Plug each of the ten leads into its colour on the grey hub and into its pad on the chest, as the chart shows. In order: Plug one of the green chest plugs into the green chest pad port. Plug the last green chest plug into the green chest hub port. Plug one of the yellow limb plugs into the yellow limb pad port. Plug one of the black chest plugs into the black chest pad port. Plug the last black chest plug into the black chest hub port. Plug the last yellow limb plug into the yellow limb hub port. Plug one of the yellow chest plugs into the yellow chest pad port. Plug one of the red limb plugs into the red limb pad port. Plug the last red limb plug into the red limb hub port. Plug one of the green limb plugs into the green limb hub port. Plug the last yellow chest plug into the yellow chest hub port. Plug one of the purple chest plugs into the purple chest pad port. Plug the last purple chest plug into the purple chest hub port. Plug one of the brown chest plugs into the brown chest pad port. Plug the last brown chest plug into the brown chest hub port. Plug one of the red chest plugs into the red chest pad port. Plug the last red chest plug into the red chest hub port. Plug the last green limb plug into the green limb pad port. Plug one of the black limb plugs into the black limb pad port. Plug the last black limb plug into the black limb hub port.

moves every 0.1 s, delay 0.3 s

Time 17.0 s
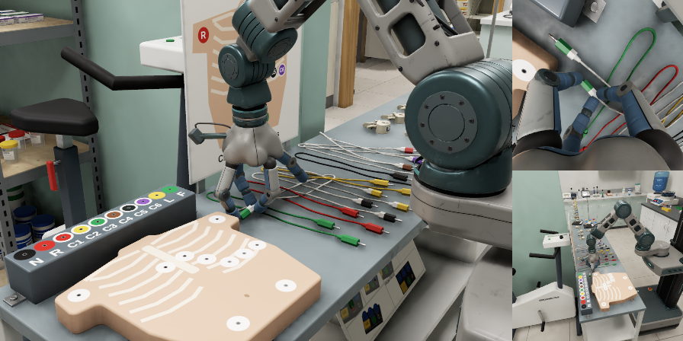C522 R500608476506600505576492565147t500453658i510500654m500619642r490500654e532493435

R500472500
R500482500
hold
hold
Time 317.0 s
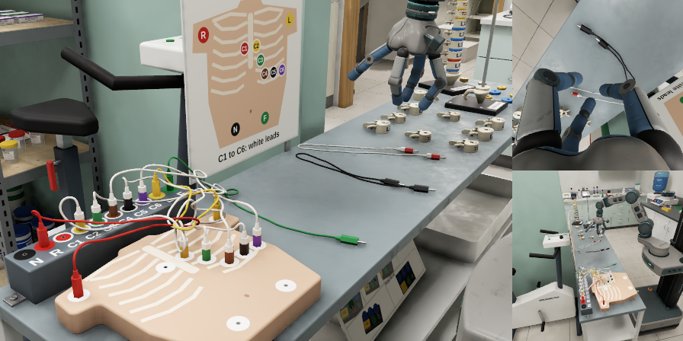C522 R579571532491599506420489559147t500453657i518500657m500619642r482500657e604488461

R530516529500494498500
R520525520
R511531511
R503534504
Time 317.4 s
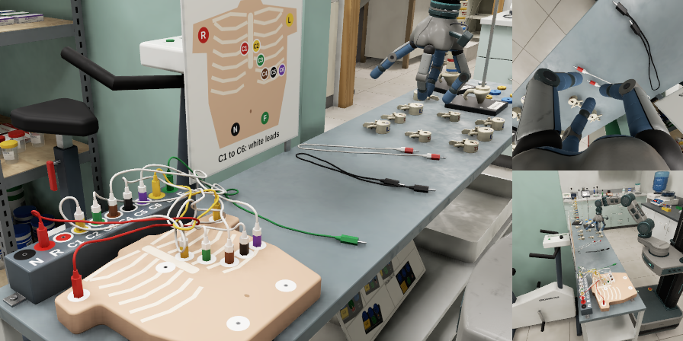C522 R595574546492600504415491551147t500453657i518500657m500619642r482500657e609498473

R500535501
R499532499e501510506
R500526499
R500515499500500500500
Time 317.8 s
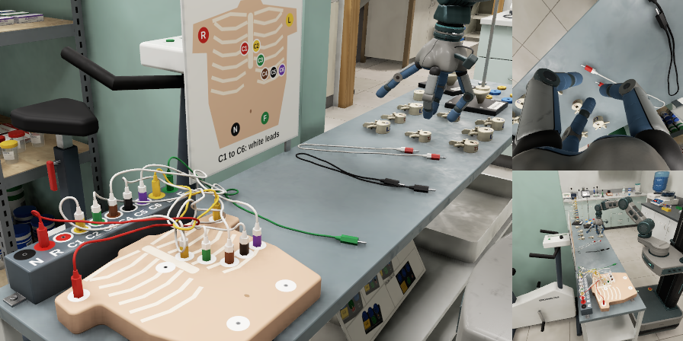C522 R598588549492600504414491550147t500453657i518500657m500619642r482500657e609503477

R499505500
hold
R500500500
hold
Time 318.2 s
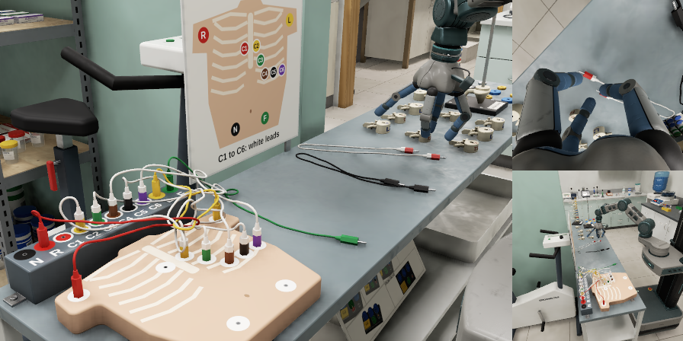C522 R597596549492600504414491550147t500453657i518500657m500619642r482500657e610506479

R500500500
R500501500500499500500
R500508499500493500500
R499516498500487500500
R499520498500485500500
R499520498500485500500
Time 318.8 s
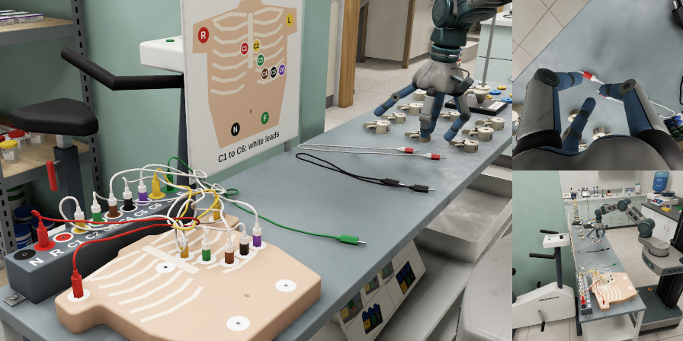C522 R597596549492600504413491549147t500453657i518500657m500619642r482500657e610507479

R499516499501490500500
R500511499500496500500
R500508499500499500500
R500507500
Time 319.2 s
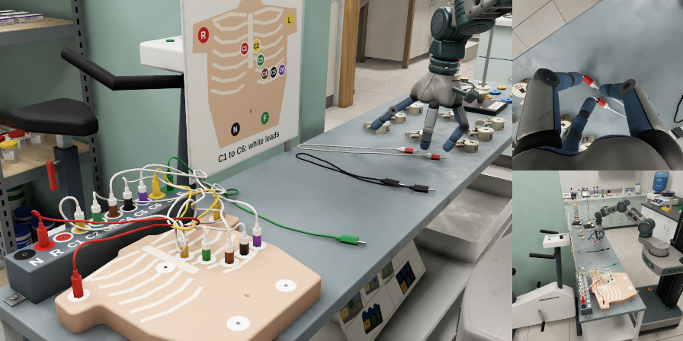C522 R597604548491600502405491529147t500453657i518500657m500619642r482500657e610510481

R500505500
hold
R499501500t500500501
hold
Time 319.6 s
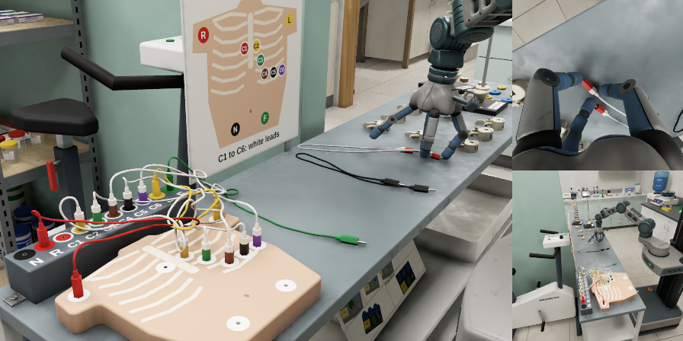C522 R597608548491600502404491528147t500453657i518500657m500619642r482500657e610512482

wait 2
Ri495500500r505500500
Ri489500495r511500495
Rt500500499i489500494r511500494
Ri489500494r511500494
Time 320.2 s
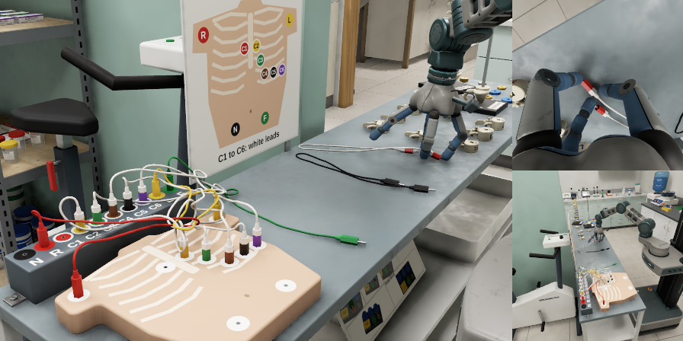C522 R597608548492600502404491528147t500453658i517500657m500619642r482500657e610512482

Ri489500494r511500494
Ri489500494r511500494
Rt500501500
Rt500501501
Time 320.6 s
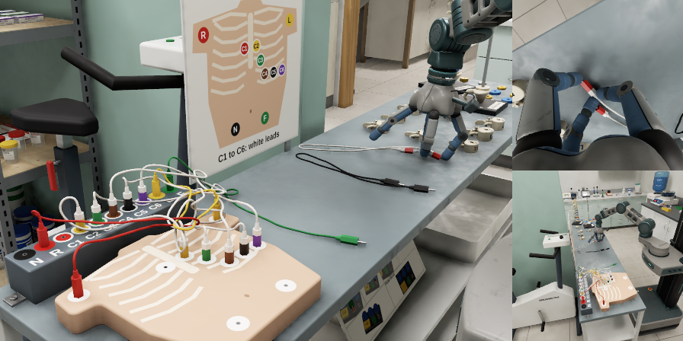C522 R597608548492600502404491528147t500453657i510500654m500619642r490500654e610512482

hold
Rt500501502
hold
hold
R499489500t500500499
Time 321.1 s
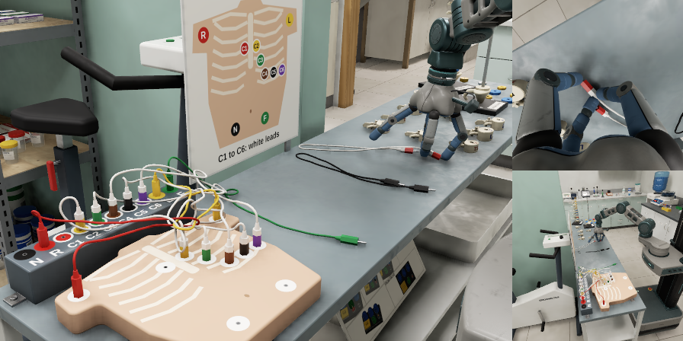C522 R597608548492600502404491528147t500453658i510500654m500619642r490500654e610512482

R499478500t500499497
R500471500
R501472500t500499499
R501482500t500500501
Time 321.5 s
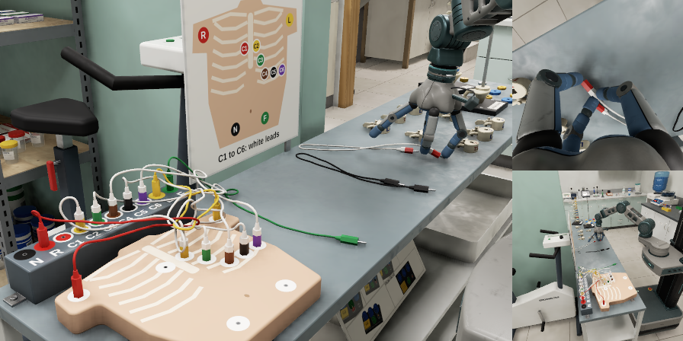C522 R597603548492600502404491528146t500453658i510500654m500619642r490500654e610509481

hold
R500499500
hold
Rt500512500
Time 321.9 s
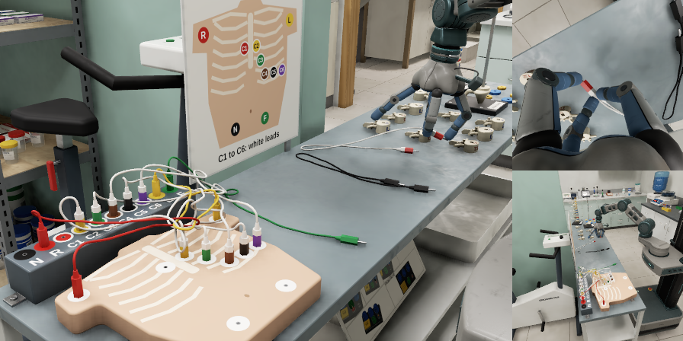C522 R597596548491600503404491528147t500452657i510500654m500619642r490500654e610506479

Rt500510503
Rt500509503
Rt500508503
Rt500508503
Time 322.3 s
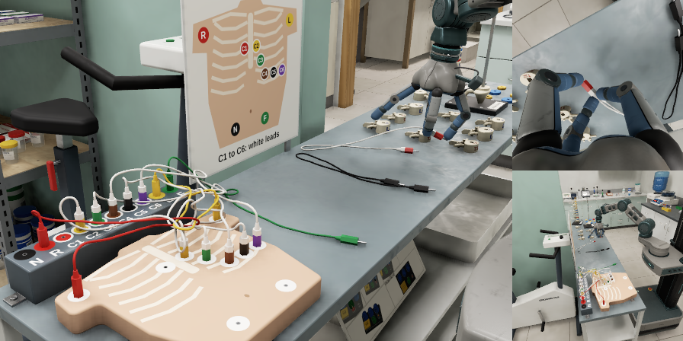C522 R597595548491600502404491528140t500459658i510500654m500619642r490500654e610506479

Rt500510502
Rt500510500
hold
hold
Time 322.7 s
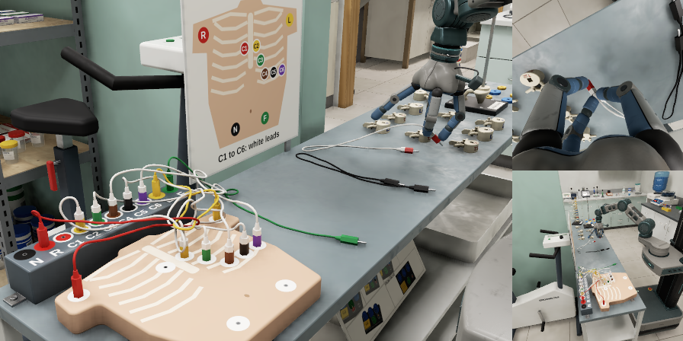C522 R597595548491600502404491528132t500468663i510500654m500619642r490500654e610506479

hold
R494489494501501501500
R487477486501503502500
R479468478501504504500
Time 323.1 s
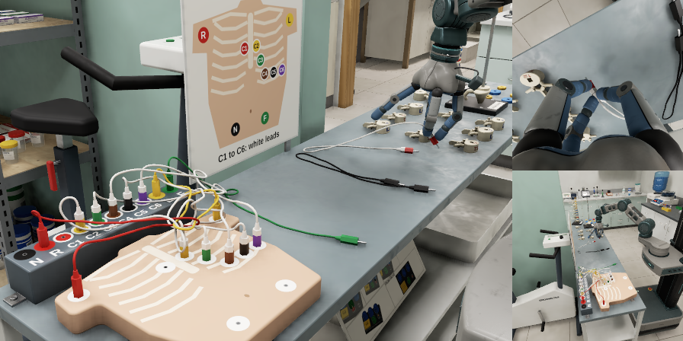C522 R597596548491600502404491528126t500473662i510500654m500619642r490500654e610506479

R473465473501505505500
R469467469502506506500e500472467
R466471465502506506500e500475465
R464477463501506506500
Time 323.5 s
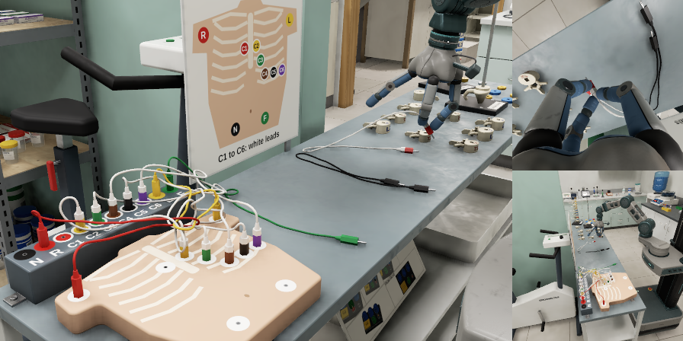C522 R589584540487599505407486533126t500473662i510500654m500619642r490500654e609496470

R462483463501506506500
R460489461502505506500
R461493460502505505500
R461496460502505505500
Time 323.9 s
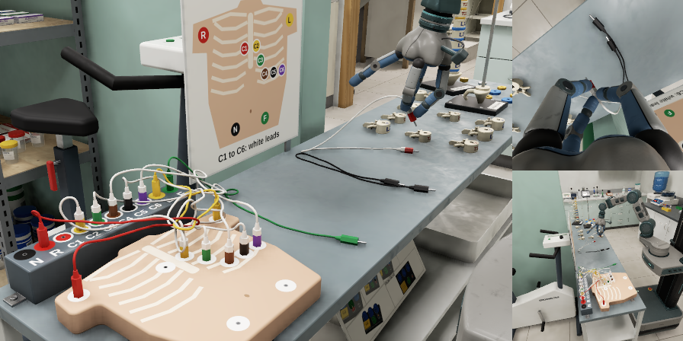C522 R574574525479597510412477541126t500473662i510500654m500619642r490500654e608485454

R460498460502505505500
R460498460502505506500
R461498460502505505500
R461498460502505505500
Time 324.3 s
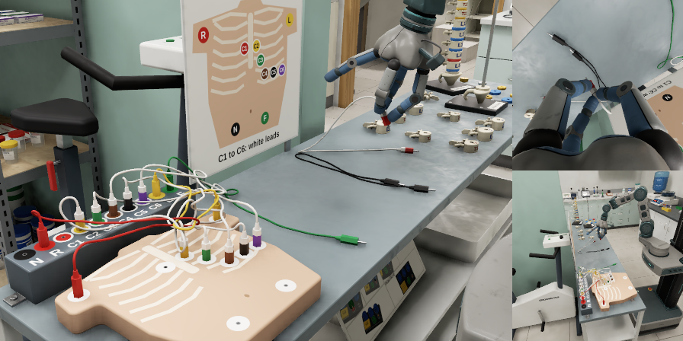C522 R557572508473595516417469546126t500473662i510500654m500619642r490500654e606480440

R460498460503505505500
R461498460503505505500e501498484
R461498460503505505500
R461498460503505505500
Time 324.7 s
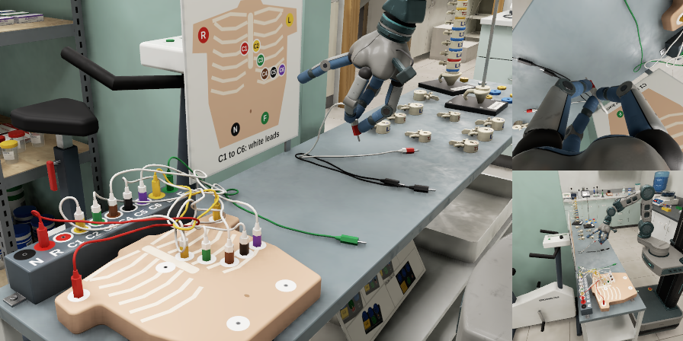C522 R541571491467592522424461551126t500473662i510500654m500619642r490500654e606477429

R459498460503505505500
R460499460503505504500
R461499460503505504500
R460498460504505504500
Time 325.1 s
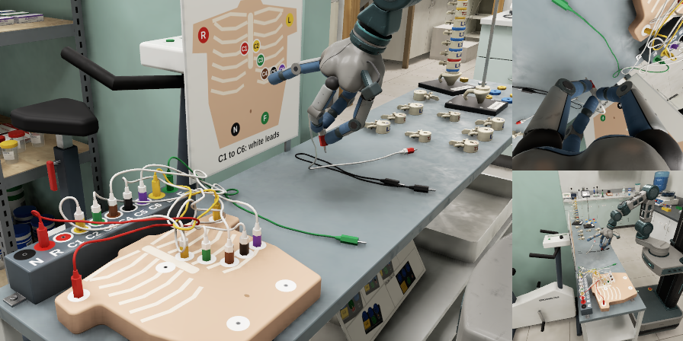C522 R524570473463588529431453555126t500473662i510500654m500619642r490500654e604477425

R460498459504505504500
R460498459504505504500
R460499460504505504500
R460499460504506504500
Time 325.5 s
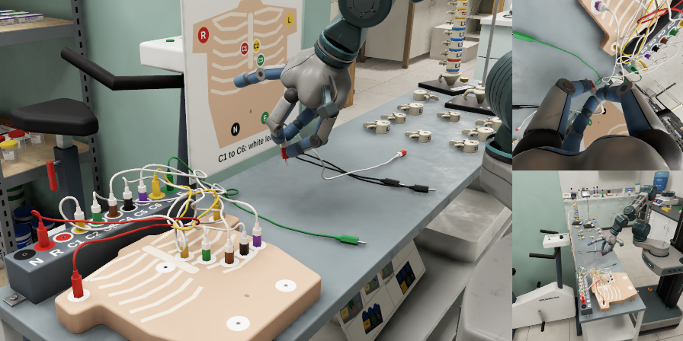C522 R508569456460584536438446557126t500473662i510500654m500619642r490500654e594477426

R460499460504506504500
R461498460504505504500
R461499460504505504500e451508471
R461503461505505504500
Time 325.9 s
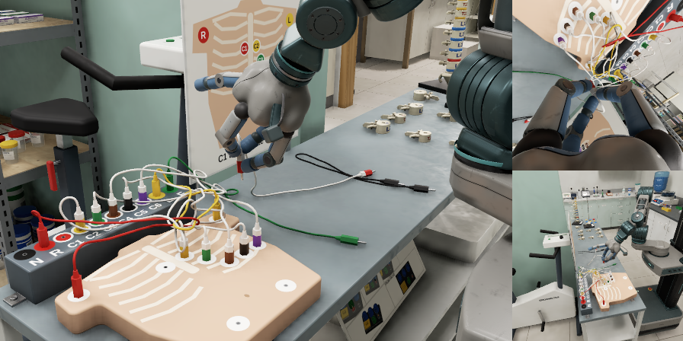C522 R491568439459580544446440559126t500473662i510500654m500619642r490500654e574477420

R464509464505505503500
R471517471503504503500
R482524481502502502500
R492528492
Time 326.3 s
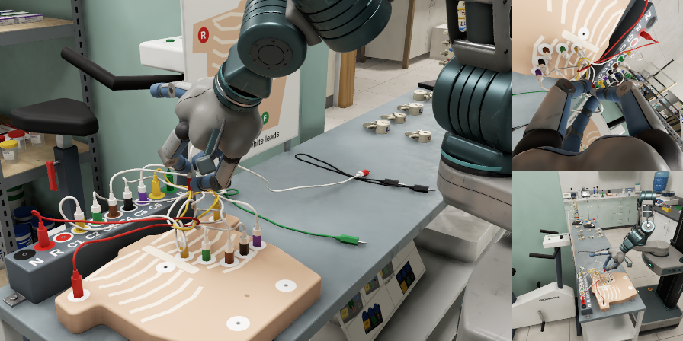C522 R475569423459575552454433559126t500473662i510500654m500619642r490500654e554481405

R495530496
R498530498
R500526500500500500500
R501516500
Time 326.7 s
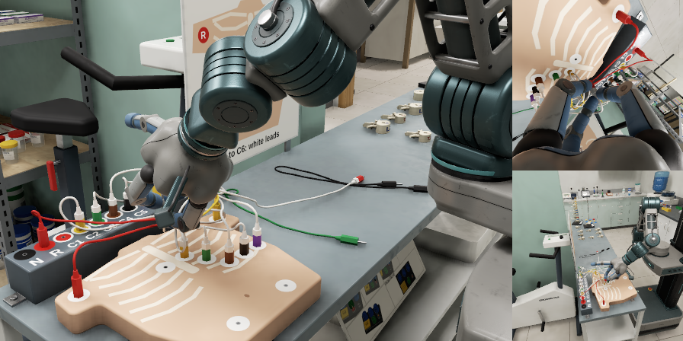C522 R469581417459573555457431558126t500473662i510500654m500619642r490500654e543487397

hold
hold
hold
hold
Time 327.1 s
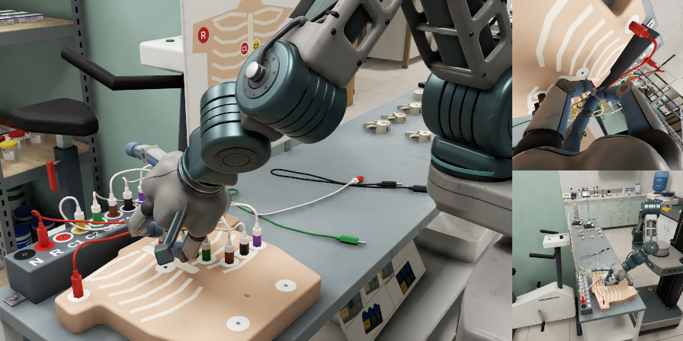C522 R469588417459573555457431558126t500473662i510500654m500619642r490500654e539490394

R500504501498500499500
R500508502496500498500
R499509502
R500507501
